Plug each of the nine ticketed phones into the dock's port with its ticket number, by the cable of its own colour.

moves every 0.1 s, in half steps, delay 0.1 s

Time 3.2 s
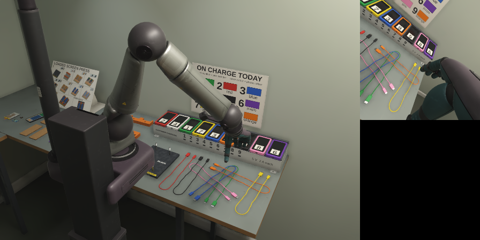C530 R550675487500600500548500588096t515488623i521606624m504606625r487607622l472604602e479561446

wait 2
Ri499500500m500493500r500499500
Ri497500500m500467494r500480501l501492504
Ri495500500m501445473r501448487l503463506
Rm502451457r502438457l507439486
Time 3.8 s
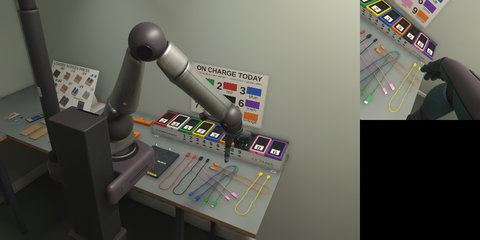C530 R550675487500600500548500587084t515488623i518605624m504569616r488579621l473590608e479561446

Ri497500500m502475462r502461448l506449460
Rm501493480r502488463l504476457
Rm500498493r501499488l500497473
Rm500499495r500500498l500500490
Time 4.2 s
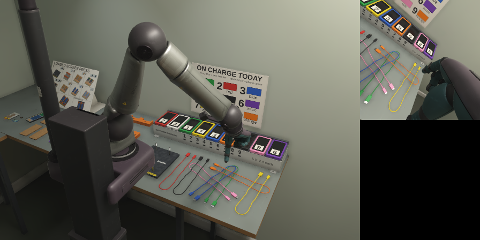C530 R550675487500600500548500587072t515488623i515605624m506544578r490540569l479539564e479561446

R499498504500502500500t500504501i500492501r500500497l500500495
R497490528500516500500
R496480554500532500500t500509501i500489501
R495470582500546500500t500513499i500488493
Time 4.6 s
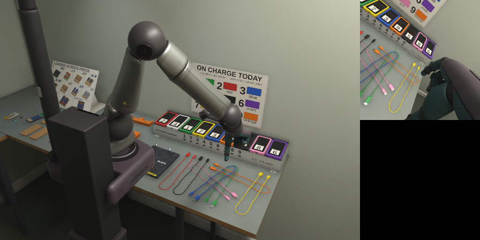C530 R550674490500600500555500583061t515493624i515596625m506543575r490540566l478539559e478559449

R495464595500552500500t500513496i500490493
R495466593500552500500t500511491i501488483
R495468584498548498500t500512484i501489488
R497470575500544498500t501511486i501490492
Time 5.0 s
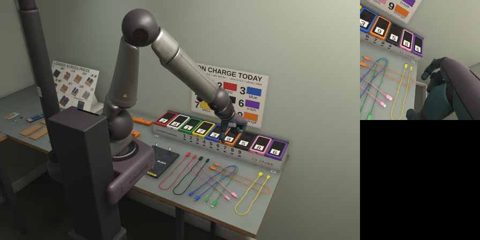C530 R549668505499600500577501564034t516511615i516577609m506543575r490540566l478539559e472554464

R496472564500536498500t501511491i501492498
R496476554500532500500t501509498e470492564
R497480550500528500500t500503499i501494498m500500499r500501499
R498482546500528500500t499499500i500499500r500501500
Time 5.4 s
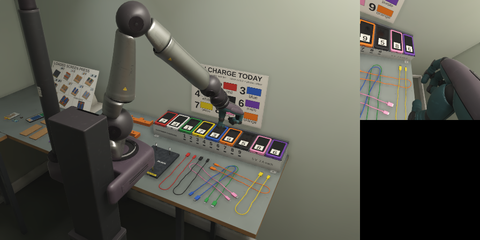C530 R549664516499600499588501547019t517523607i517569607m506543574r490540566l478539559e467552476

R497482548502528500500t500501500
R497480550502530500500
R497478550500530498500t501505499i501495499r500500499e472502554
R497478552500530498500t500501500i500501500m500500501r500499500e475504550
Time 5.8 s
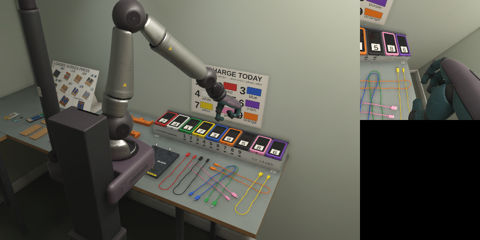C530 R549661524499600500595501532017t517524606i517568607m506543574r490541566l478539559e462552486

R498474565500538500500e476508557
R498470581500548500500e475514571
R497466585500550500500
R496470577500544498500
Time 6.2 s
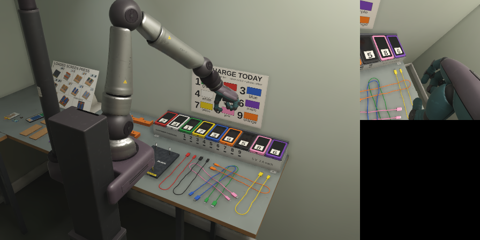C530 R549657537499600500600501508017t517524607i517570607m506543575r490540566l478539559e458554497

R497478548500530498500
hold
hold
R498500498
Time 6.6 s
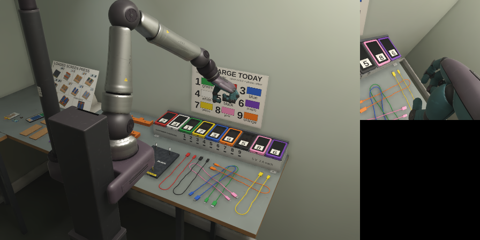C530 R548654543500600500600500495018t517524607i517570607m506543575r490540566l478539559e456555502

hold
hold
hold
R500506498e500508502
R501516496e500518502
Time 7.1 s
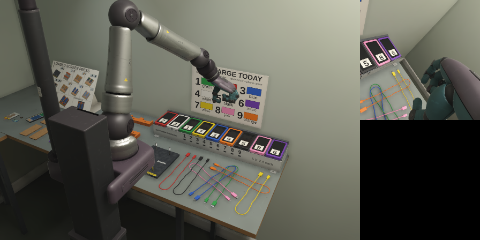C530 R548654543500600500600500495018t517524607i517570607m506543575r490540566l478539559e456556502

R500528498e500530502
R498538498e500540500
R498548498e500548500
R498558498e501554504
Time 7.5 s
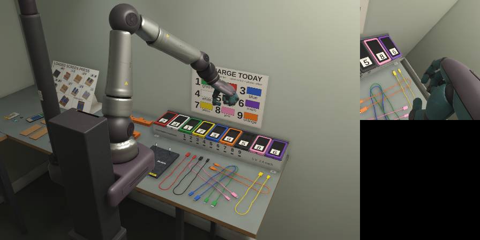C530 R548659543500600500600500495018t517524607i517570607m506543575r490540566l478539559e456562502

R498564498e503556507
R501560496e501554504
R501554496e502554502
R501550496e500552500
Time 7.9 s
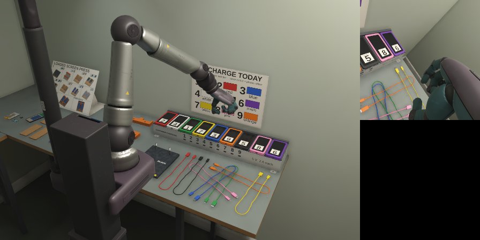C530 R548669543500600500600500495018t517524607i517570607m506543575r490540566l478539559e457569503

R498552498e500552500
R498550498e500552500
R498552498e500552500
R500550498e500552500
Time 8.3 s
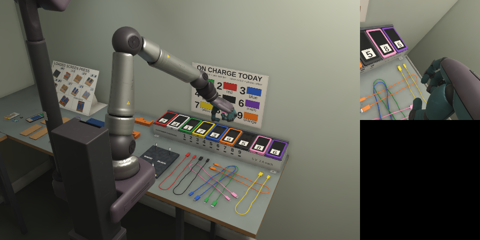C530 R548678543500600500600500495018t517524607i517570607m506543575r490540566l478539559e457578503

R500548498e500552500
R500550498e500552500
R498550498e500552500
R498550498e500552500
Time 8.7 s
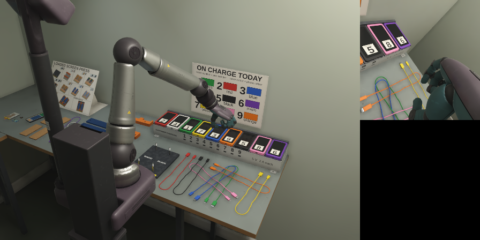C530 R548688543500600500600500495018t517524607i517570607m506543575r490540566l478539559e457589503

R498550498e500552500
R500548498e500552500
R500550498e500552500
R500552498e500552500
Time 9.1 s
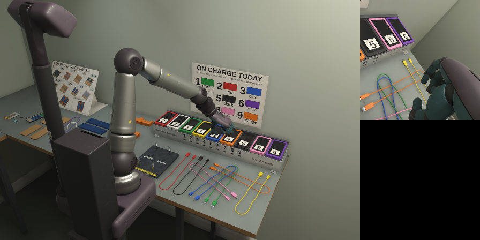C530 R548695543500600500600500495018t517524607i517570607m506543575r490540566l478539559e457595503

R500552498e500552500
R498552498e500554502
R500552498e500554500
R498554498e500554500
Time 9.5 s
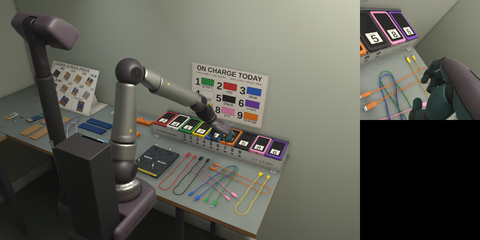C530 R548705543500600500600500495018t517524607i517570607m506543575r490540566l478539559e457607503

R500552498e502554500
R500550498e500552500
R500546498e500552498
R498542498e499550494
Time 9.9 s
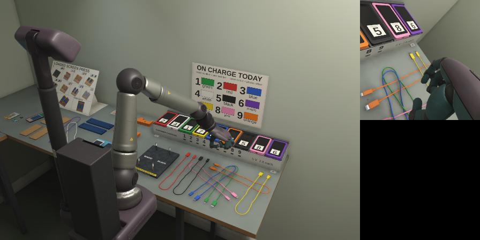C530 R548714543500600500600500495018t517524607i517570607m506543575r490540566l478539559e457616503

R498532498e497542491
R500520498e499530496
R500510498
hold
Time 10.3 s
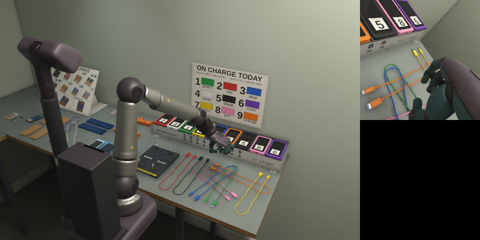C530 R548720543500600500600500495018t517524607i517570607m506543575r490540566l478539559e456621502

hold
R478502520500512500500t500501500i500498501
R453502546500522500500t500503499i500497499m500500499r500501499
R428502574500534500500t500503500i500497500r500501500
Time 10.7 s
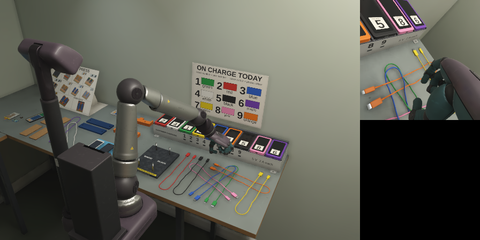C530 R548720544500600500600500493017t517524607i517569608m506543575r490540566l478539559e456622503

R415502588500540500500t501507498i501494498m500500498r500500499l501501499
R410504595500542500500t500503500i500497500m500500501r500500501l501500500
R407504597500544500500t501504499i501495499m500500499r500500499l500500499
R408504595500544500500t500500501i500499501m500500501r500500501l500500501
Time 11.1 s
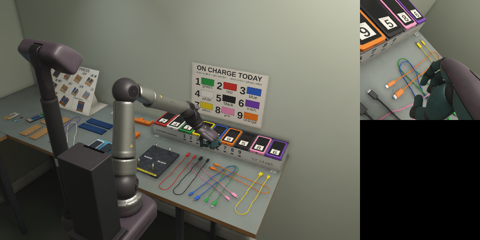C530 R533721560500600500595500469009t517530606i518564607m506543574r490540566l479539559e448626514

R410506593500544500500t500502499i500496499m500500499r500500499l500501500
R423514579500540502500t501509496i502490496m500500498r500500497l500501498
R438526564500534502500t500501500i500498500m500501501r499500500l500500501
R455544547500522502500t501507498i501494498m500501499r500500499l500500499
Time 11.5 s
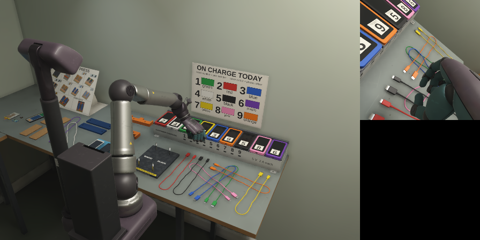C530 R518722576501600500584499446000t518536603i519557605m506543572r490540564l479540558e443634526

R465560534t500496503i499505503m500500502r500500502l500500501
R478572522500504502500l500500501
R485576514500502500500m500500502
R492574509
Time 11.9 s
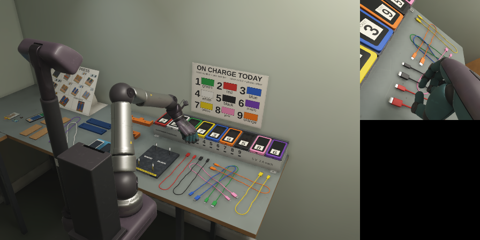C530 R512732582500600500580500440004t518533606i518560608m506543574r490540566l478539559e442640533

R495566505500502500500
R496544501
R498522498
hold
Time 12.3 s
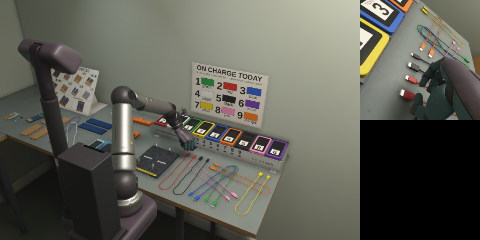C530 R511742583500600499580499439005t518532606i518561608m506544574r490540566l478539560e442644537

hold
hold
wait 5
R495512481502502500500
R492526468502504500500
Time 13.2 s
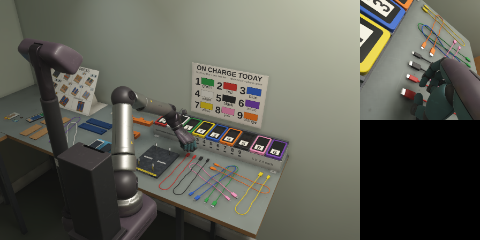C530 R511743583500600499579500439005t518532606i518561608m506544574r490540566l478539560e442644538

R492538468
R494540479
R496534491
R494526499
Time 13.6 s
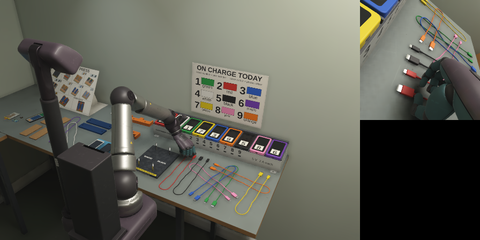C530 R510749579500600500578500438005t518532606i518561608m506544574r490540566l478539560e441645538

hold
hold
hold
Rt499503502i500495500
hold
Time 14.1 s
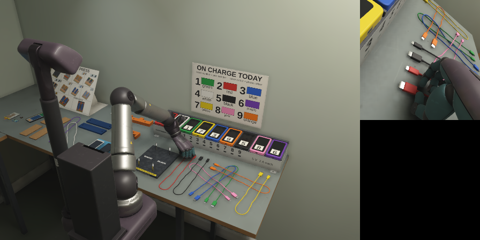C530 R509751579500600501578500438002t518535604i518560608m506544574r490540566l478539560e441646539

Ri501495500
Ri501495500
Ri500495500
Rt500495502i500499499
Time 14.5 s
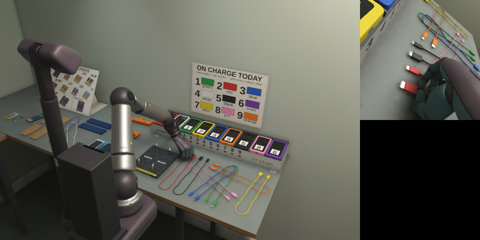C530 R509751579500600501578500438000t517539604i519554608m506544574r490540566l478539560e441646539

Rt501503499i501493495m500500498r500500499l501500499
Rt501503500i501495497m500500497r500500497l501500498
Ri501496498m500500497l500500497
Rt500503501i500497499m500500498r500500498
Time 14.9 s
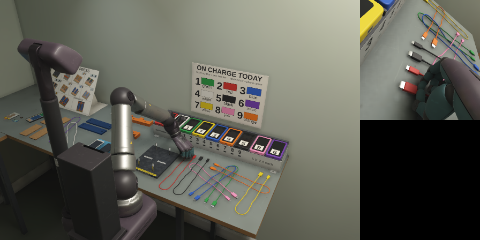C530 R509751579500600501578500438000t518539603i520551606m506544572r490540564l479539557e441646539

Rt501503500i501496498m500500498r500501498
Rt501504499i501495498m500500498l500500499
Rt501505499i501494497
Rm500500499r500500499
Rt500506498i501494497l501501499
Rt500503500i500498499m500500501r500500501l501500500
Rt500497502i499505501m500500502r500500502l500500502
Rt500493503i499510501m500501503l500499504
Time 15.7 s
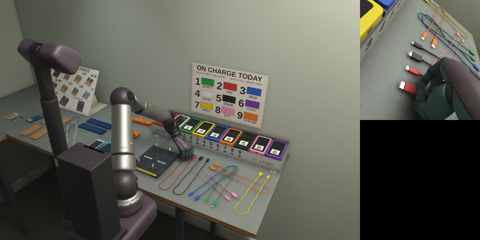C530 R509751579500600501578500438000t518540603i520551606m507544569r490541561l479540555e441646539

Rt500492504i499510502m500500502r500500502l500499503
Rt500491504i499506501m500500502r500500502l500500502
Rt499491505m500500502
Rt500491505r500500502
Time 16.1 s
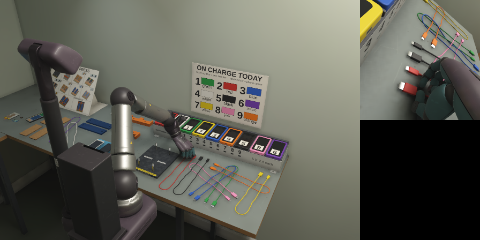C530 R510751579500600501578500438002t518536604i518561608m507544572r490541565l478539559e441646539

Rm500500502r500499501
Rt500492504
Rt499493504
R498494498t499493504
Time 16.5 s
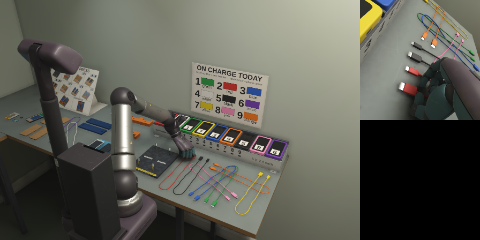C530 R510751579500600501578500438006t518532604i518562608m507544575r490540566l478539560e441646539

R498478498e504486489
R498458498500498500500t499495504
R500444498500496500500t500501501
R500454498500486500500t500505499
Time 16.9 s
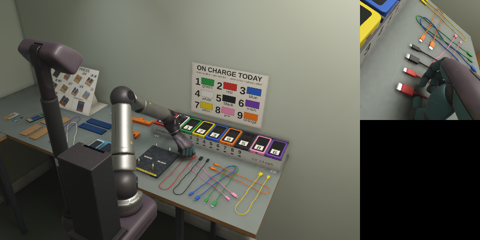C530 R509746579500600501579500439011t517527609i518562608m507544575r490540566l478539560e441643536

R500474498500476500500t501505498
R501490496500474500500
R500496498500478500500
R500498498500486500500
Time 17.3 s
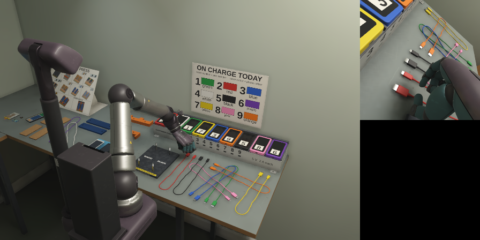C530 R509742579500600500586500449006t518532607i518562608m507544575r490540566l478539560e440639532

hold
hold
hold
R501518496
R501534494
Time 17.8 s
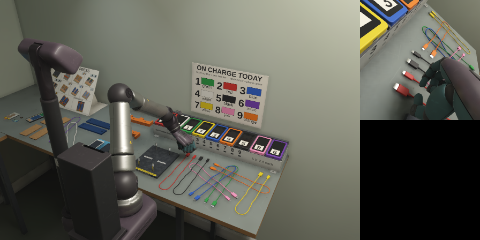C530 R509742579500600500588500452006t518532607i518562608m507544575r490540566l478539560e440639532

R501546494
R501542496
R501534496
R500524498
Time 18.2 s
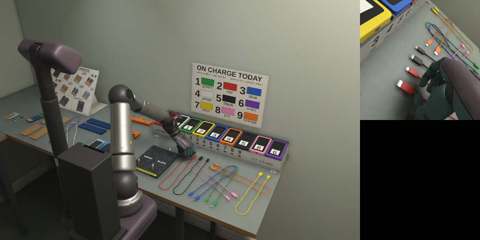C530 R509750579500600500588500452006t518532607i518562608m507544575r490540566l478539560e440642536

hold
R501512496t499500500
Rt498503500i501495500
hold
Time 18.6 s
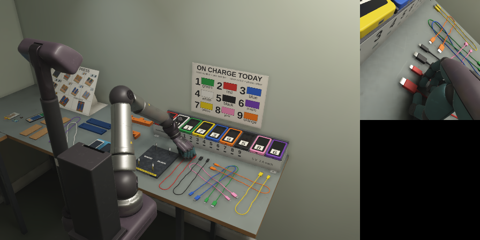C530 R509752579500600500588501452005t520532606i518562608m507544575r490540566l478539560e441643536

Rt498504500i501495500
Ri500495500
Rt497502500i500495500
Rt497502500i500496500
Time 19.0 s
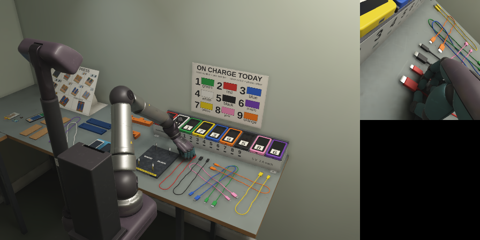C530 R510752579500600500588500452000t520537606i519554608m507544575r490540566l478539560e441644537

Rt498498500i500499500
Rt499503498i501495498m500500498r500500499l501500499
Rl501500498
Rm500500497r500501498
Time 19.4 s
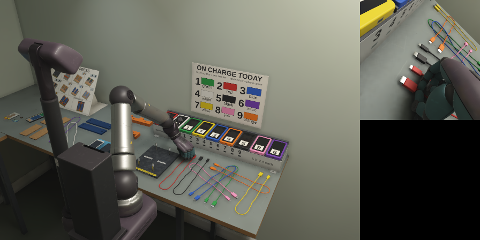C530 R510752579500600500588500452000t518538606i519552608m507544573r490540565l479539559e441643537

hold
hold
R498484498
R498464500
R497434506500498500500i501495497l500500499
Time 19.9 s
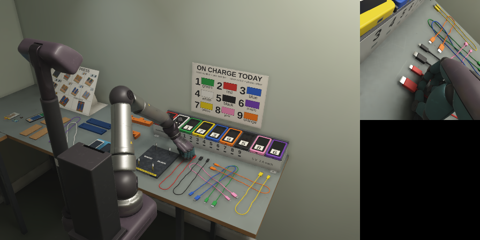C530 R510752578500600500588500452000t519538606i519552608m507544571r491541564l479539558e441643536

R499420516t500504498r499500499
R498440542500498500500i501495497m500500499
R498478567500496502500t500505498i501494497m500500498r500500498l500501498
R496518566t500506497i501494496m500500497r500501498
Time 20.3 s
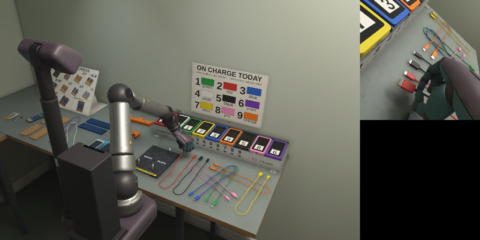C530 R509741581500600500588500453000t518538606i519552608m507544571r490541563l479539557e440639532

R497538548t500507497i501493496r500501498l500501498
R500534522500500500500t500508496i501493495m500500498r500501498
R501518508i502492495m500500498r500500498l500500498
Rt500509495i502491494m500500498r500500498
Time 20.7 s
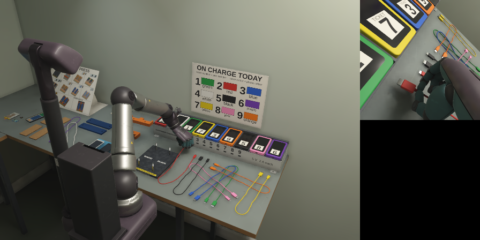C530 R509745591499600499589500454000t518538606i519552608m507544568r490542560l478541555e442646539

Rm500500498r500501498
Rt500510495i502490494m500501498l500501499
Ri502490493r500501498l500501499
R500498498505500497500t500511494i502489493m500501498l500501498
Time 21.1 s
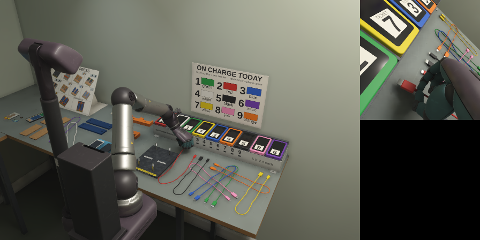C530 R509746591499600500589500454000t518538607i519552609m507545565r490542558l478541553e442646539

R502494500514500492500i502489492
R502492502518500489500
R503492505521500487500r499501499
R504494503516500491500
